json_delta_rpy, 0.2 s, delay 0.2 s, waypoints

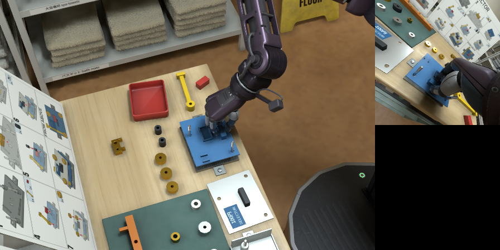R 475 -114 891, 0 0 -100, 100 -4 0, 2, tips 13 27 105, 13 48 106, 6 36 62, -8 34 55, -18 32 50. Base. Camera 766 552 1923, -18 -56 -81, -94 34 -3

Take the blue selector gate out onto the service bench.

{"arm": {"position": {"x": -0.4, "y": 0.3, "z": 9.2}, "rotation": {"roll": 0.1, "pitch": -2.7, "yaw": 0.0}, "grip": 0.00, "thumb": {"thumb_x": 2.0, "thumb_y": 17.0, "thumb_z": -7.0}, "index": {"index_x": 4.0, "index_y": -19.0, "index_z": -9.0}, "middle": {"middle_x": 0.0, "middle_y": 0.1, "middle_z": -4.6}, "ring": {"ring_x": 0.0, "ring_y": 0.0, "ring_z": -4.3}, "little": {"little_x": 0.9, "little_y": 0.0, "little_z": -3.2}}, "base": {"forward": -0.2, "left": 0.1, "turn_left": 0.0}}
